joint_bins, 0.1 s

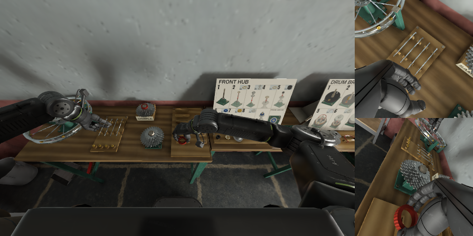R joints 58 41 -81 119 59 -54 8, 403 -16 957, 0 0 -100, 34 94 -1, 36, tips 12 7 105, 21 56 106, 6 55 105, -8 34 51, -18 33 46. L joints 92 83 -104 115 85 -63 113, 444 327 1022, 7 -70 -71, -28 -70 66, 18, tips 12 -24 105, 20 -54 105, 5 -55 105, -8 -34 56, -18 -32 50. Torso joints 813. Base. Head 0 52. Camera 128 1 1476, 62 0 -79, 0 -100 0

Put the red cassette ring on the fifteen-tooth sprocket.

131 114 128 119 127 124 131 64 128 128 128 128 128 128 128 128 128 128 128 128 128 129 127 128 128 128 128 128 128 128 56 128 128 128 128 128 128 128 128 128 128 128 128 128 128 128 128 128 128 128 128 128
